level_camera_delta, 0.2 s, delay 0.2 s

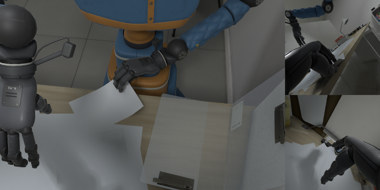R -217 532 266, 0 100 0, -13 0 -99, 96, tips 17 -13 122, 29 106 124, 6 107 125, -18 107 121. L -80 782 579, -59 75 -31, 66 67 35, 11, tips 17 -30 124, 24 -58 125, 6 -58 125, -14 -59 121. Camera 813, -1 83 56, 100 1 0

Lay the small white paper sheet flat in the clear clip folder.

R500500500 L500486499500500500489t500492500i499510499m500508500r501509500
